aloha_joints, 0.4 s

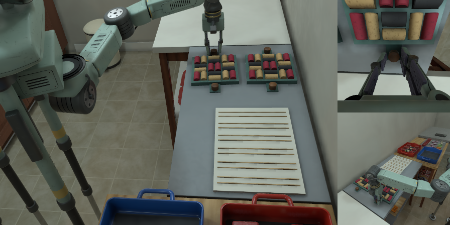R joints -62 97 84 68 85 98 103, 782 291 33, 0 0 -100, -94 33 0, 34. Torso joints 617. Base. Camera 372 -874 795, 12 74 -66, 96 -25 -11
[-1.085, 1.701, 1.473, 1.193, 1.486, 1.706, 1.790, 0.28, 0.617, 0.000, 0.000, 0.000]

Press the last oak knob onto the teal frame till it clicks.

[-1.080, 1.723, 1.460, 1.177, 1.472, 1.726, 1.797, 0.28, 0.617, 0.000, 0.000, 0.000]
